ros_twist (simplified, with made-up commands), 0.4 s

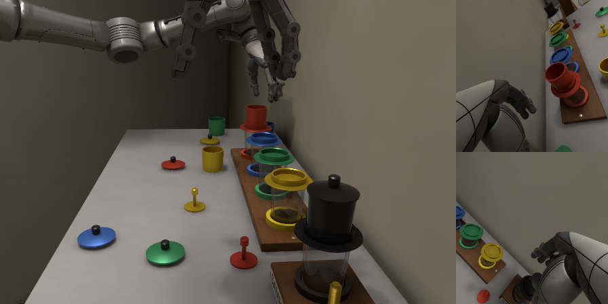R 684 -119 296, 0 0 -100, 94 34 0, 104, tips 9 -10 133, 25 112 135, 7 113 135, -11 113 131. L 753 490 159, 9 6 -99, -59 81 0, 66, tips 12 -9 134, 26 -92 135, 7 -92 135, -11 -44 71. Camera 704 -569 344, -4 95 -32, 100 5 2

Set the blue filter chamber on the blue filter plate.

right_twist: {linear: {x: 0.000, y: 0.000, z: 0.000}, angular: {x: 0.00, y: 0.00, z: 0.00}}
right_gripper: {position: 0.104}
right_thumb: {thumb_x: 0.000, thumb_y: 0.000, thumb_z: 0.000}
right_index: {index_x: 0.000, index_y: 0.000, index_z: 0.000}
right_middle: {middle_x: 0.000, middle_y: 0.000, middle_z: 0.000}
right_ring: {ring_x: 0.000, ring_y: 0.000, ring_z: 0.000}
left_twist: {linear: {x: 0.029, y: 0.163, z: -0.152}, angular: {x: 0.11, y: -0.13, z: 0.13}}
left_gripper: {position: 0.066}
left_thumb: {thumb_x: 0.000, thumb_y: 0.000, thumb_z: 0.000}
left_index: {index_x: 0.000, index_y: 0.000, index_z: 0.000}
left_middle: {middle_x: 0.000, middle_y: 0.000, middle_z: 0.000}
left_ring: {ring_x: 0.000, ring_y: 0.000, ring_z: 0.000}
